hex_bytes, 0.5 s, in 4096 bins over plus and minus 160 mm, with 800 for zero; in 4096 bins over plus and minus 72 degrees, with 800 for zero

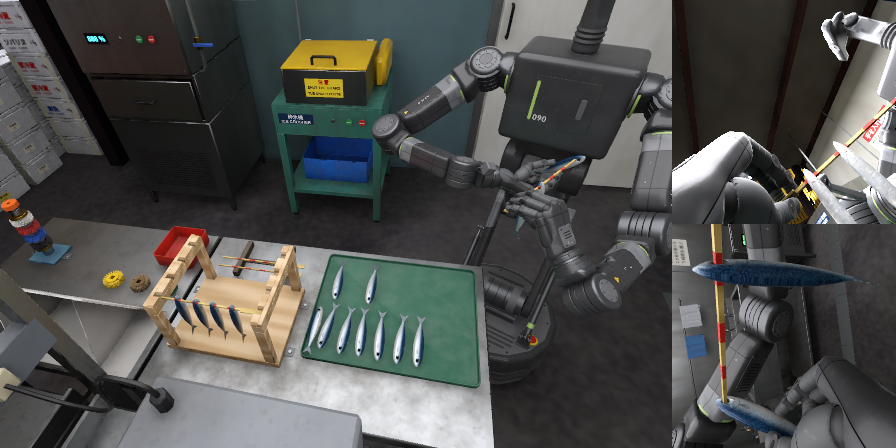R 501 589 792, 89 -33 30, 45 66 -60, 8, tips 15 30 124, 16 61 126, 6 45 62, -10 43 56, -22 42 51. L 350 546 625, -49 17 85, -4 97 -22, 0, tips 17 -39 124, 22 -54 126, 4 -51 125, -13 -47 121, -28 -49 109. Base. Camera 876, -4 68 73, 100 7 0

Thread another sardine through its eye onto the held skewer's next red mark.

8317FC79C800800800FFF800800800800800800800800800800800800800800800800800800800800800FFF800800800800800800800800800800800800800800800800800800
